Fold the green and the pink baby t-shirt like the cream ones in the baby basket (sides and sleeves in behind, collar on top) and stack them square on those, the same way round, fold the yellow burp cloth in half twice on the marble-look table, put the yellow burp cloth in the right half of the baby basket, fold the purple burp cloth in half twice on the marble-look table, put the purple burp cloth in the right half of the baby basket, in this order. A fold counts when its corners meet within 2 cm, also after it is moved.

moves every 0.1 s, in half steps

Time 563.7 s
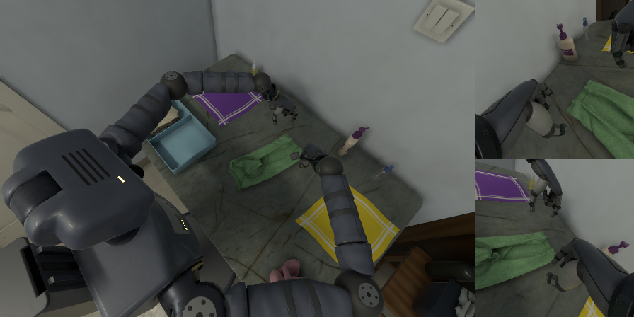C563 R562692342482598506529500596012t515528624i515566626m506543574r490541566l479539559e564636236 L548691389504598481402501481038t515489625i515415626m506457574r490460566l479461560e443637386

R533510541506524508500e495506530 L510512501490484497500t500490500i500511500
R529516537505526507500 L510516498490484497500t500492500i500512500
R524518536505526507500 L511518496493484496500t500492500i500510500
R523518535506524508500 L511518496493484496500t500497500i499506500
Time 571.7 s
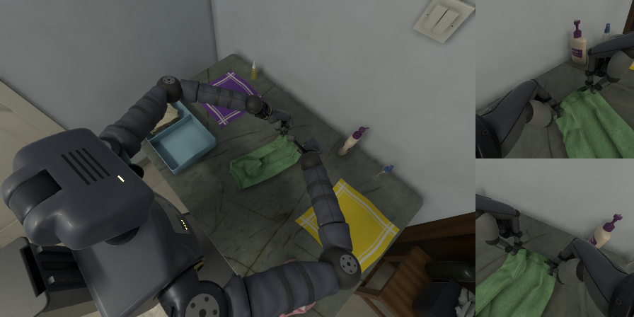C563 R564701359479593531572493569000t516541624i516553626m507545563r490543556l478542551e561646247 L548701379524592470412508453000t517461624i516448626m506455563r490457556l478458551e436643389

R486480491 L486480491
R495494496501500498500 Le499492502
L500502500
hold
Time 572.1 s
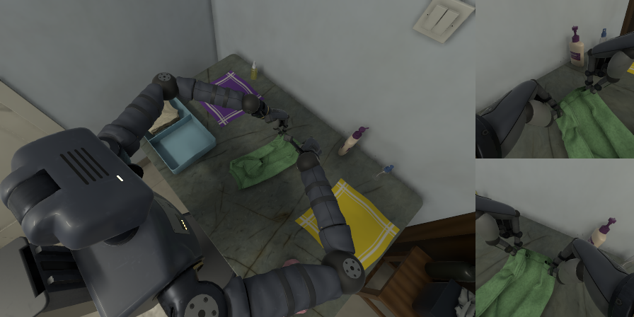C563 R562698358481593533572491569000t516541624i516553626m507545563r490543556l478542551e562644245 L547698378525592470412509453000t517461624i516448626m506455563r490457556l478458551e434641389

hold
hold
hold
hold
hold
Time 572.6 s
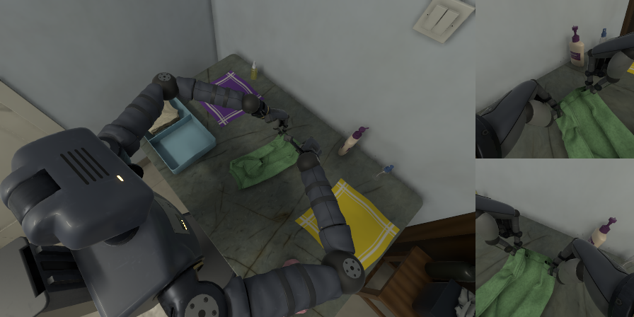C563 R562698358481593532572491569000t516541624i516553626m507545563r490543556l478542551e562644245 L547698379525592470412509453000t517461624i516448626m506455563r490457556l478458551e434641389

R488486493501500498500 L490486494501500498500
R476474485503502497500 L478472486503500497500
R471468481504502495500 L470468483502502494500
R469470481504502495500 L469470481502502494500
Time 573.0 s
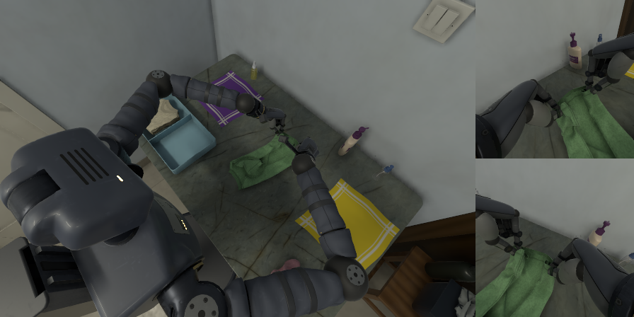C563 R558693355483592535573488568000t516541624i516553626m507545563r490543556l478542551e563643242 L542693376528592471412512454000t517461624i516448626m506455563r490457556l478458551e429639391

R469474481503502497500 L470474483501502496500
R467476480503502497500 L470476483501502496500
R466478479503502497500 L468478479503502497500
R466482479503500497500 L466480479503502497500
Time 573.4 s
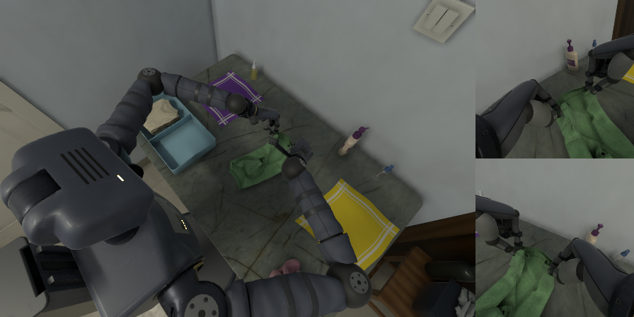C563 R550687350486592537573484566000t516541624i516553626m507545563r490543556l478542551e563643239 L535688371530591473412516455000t517461624i516448626m506455563r490457556l478458551e422638393

R464484478504500495500e503494490 L466484479501500496500e465496504
R463486479504502495500 L466486479501500496500e468496504
R463488479503502497500 L464488478502502494500e466498503
R462490476503502497500 L463490479
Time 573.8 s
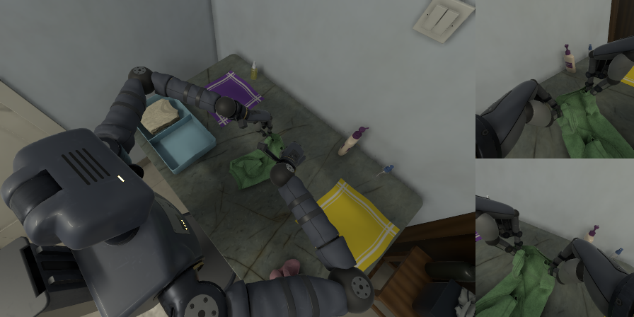C563 R542684346490591540573480565000t516541624i516553626m507545563r490543556l478542551e564642237 L527685367534590474412520456000t517461624i516448626m506455563r490457556l478458551e414638394

R462494476504502495500 L463494479501502496500
R462498476 L464498478502502494500
R461502478503500497500 L464500478504502495500
R460502476504502495500 L464502478503502497500
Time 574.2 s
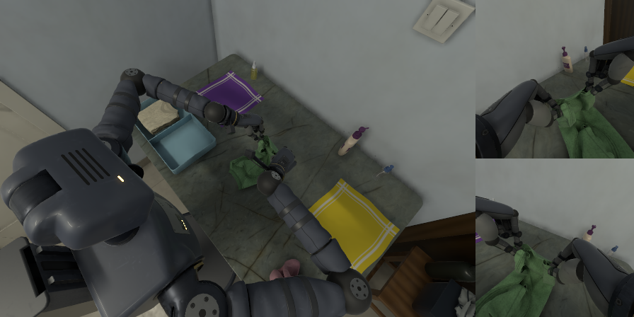C563 R534684341493590542574476563000t516541624i516553626m507545563r490543556l478542551e563644236 L519684362537590476413524458000t517461624i516448626m506455563r490457556l478458551e406640394

R460504476504502495500i510456471e499508504 L464504478501502496500
R462506476503502497500 L464504478501502496500
R464508478503502497500 L464508478501502496500
R462514476504502495500 L464514478502502494500
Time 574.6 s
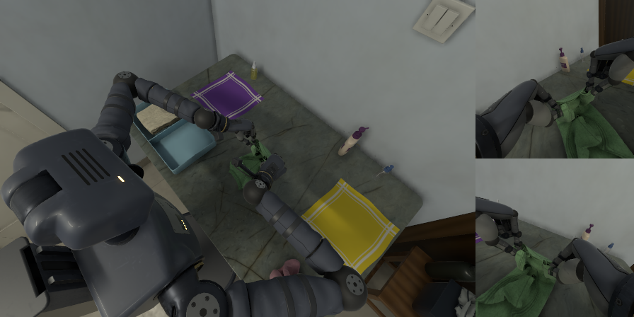C563 R526686335496589545574472561000t515541624i516554626m507545563r490543556l478542551e563647237 L511686357540589476413528459000t517461624i516448626m506455563r490457556l478458551e399642393

R463518479504502495500 L466518479502502494500
R466518482503500497500 L469516481503502497500
R481510489501500498500 L482510490501500498500
R494504495 L495504496
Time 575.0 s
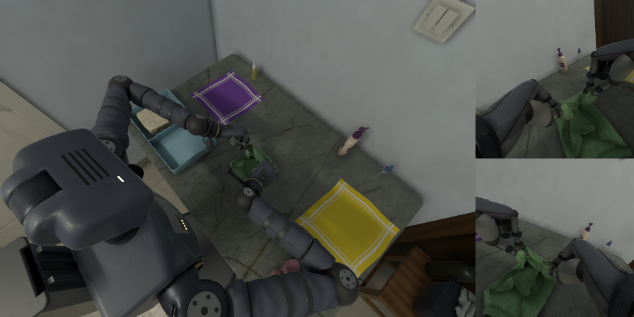C563 R520688332498588547574469560000t515541624i516554626m507545563r490543556l478542551e561652239 L506689354542588477414531460000t517461624i516448626m506455563r490457556l478458551e393645391

hold
hold
hold
hold
R486510491503500497500e496504507 L486510491503500497500
